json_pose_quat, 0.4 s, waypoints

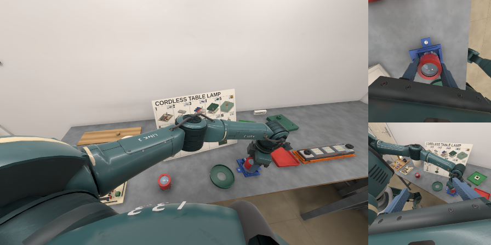R 288 -244 396, 28 84 -47, 96 -29 6, 110. L 494 -128 46, 0 0 -100, -99 -12 0, 51. Base. Head 24 42. Camera 106 34 557, 68 30 -67, 41 -91 0
{"right": {"position": [0.288, -0.244, 0.396], "rotation": [0.286, -0.680, -0.523, -0.427], "gripper": 0.110}, "left": {"position": [0.494, -0.128, 0.046], "rotation": [0.001, 0.749, -0.663, 0.000], "gripper": 0.051}, "base": [0.000, 0.000, 0.000], "head": [0.419, 0.733]}

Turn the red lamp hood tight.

{"left": {"position": [0.493, -0.128, 0.047], "rotation": [0.000, 0.377, -0.926, 0.001], "gripper": 0.046}, "base": [0.001, 0.000, 0.000]}
